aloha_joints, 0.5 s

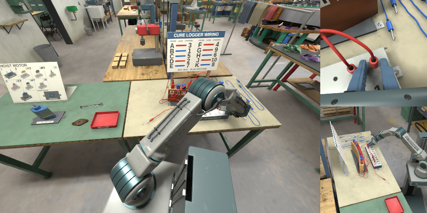R joints 126 53 -16 79 79 44 -104, -373 -578 63, 4 -70 -71, -100 -4 -2, 22. Torso joints 529. Base. Head -77 47. Camera -59 72 680, 15 -66 -73, -97 -22 0
[2.207, 0.924, -0.286, 1.385, 1.381, 0.771, -1.821, 0.20, 0.529, 0.000, 0.000, 0.000, -1.344, 0.821]

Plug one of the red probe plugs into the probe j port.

[2.115, 0.719, -0.388, 1.618, 1.220, 0.778, -1.666, 0.20, 0.529, 0.000, 0.000, 0.000, -1.343, 0.821]
